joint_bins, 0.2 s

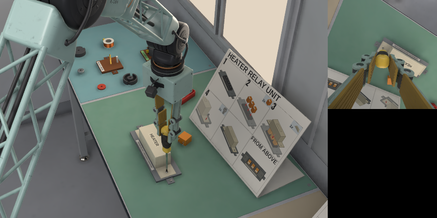R joints 51 40 95 0 45 -164, 547 -634 204, 0 0 -100, 92 39 0, 31. Torso joints 151. Base. Camera -397 -238 1206, 69 -28 -67, -38 -93 0

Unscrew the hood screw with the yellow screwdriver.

128 127 128 128 129 130 1 128 128 128 128
